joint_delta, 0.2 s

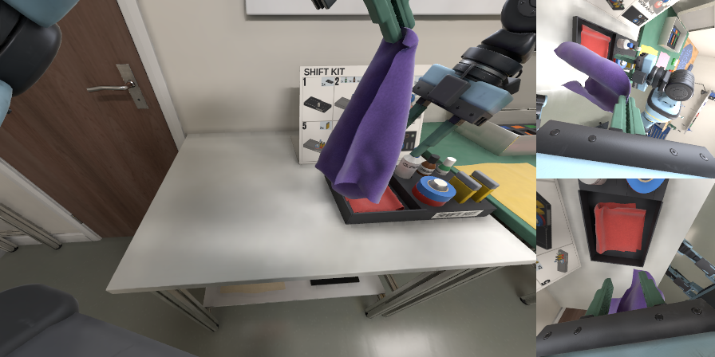R joints 138 32 -82 70 114 -99 96, 595 -174 197, -8 33 -94, -80 -58 -14, 44. L joints 154 18 -79 77 119 -70 86, 529 -59 376, 21 -67 -71, 21 -68 70, 3. Torso joints 301. Base. Head 14 43. Camera 226 20 387, 71 18 -68, 24 -97 0

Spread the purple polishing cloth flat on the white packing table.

R459507532465590521556500 L500500500500500500500503 B500500500
